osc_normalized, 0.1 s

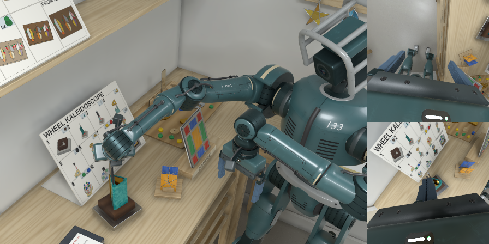R 576 -389 300, -32 -60 -73, -88 47 0, 1. L 415 -31 341, 0 0 -100, 0 -100 0, 110. Base. Camera 1119 415 1145, -58 -55 -60, -72 69 6

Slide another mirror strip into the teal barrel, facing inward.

[-0.019, -0.038, -0.002, 0.069, -0.038, 0.000, 0.99, 0.000, 0.000, 0.000, 0.000, 0.000, 0.000, -1.00, 0.000, 0.000, 0.000]
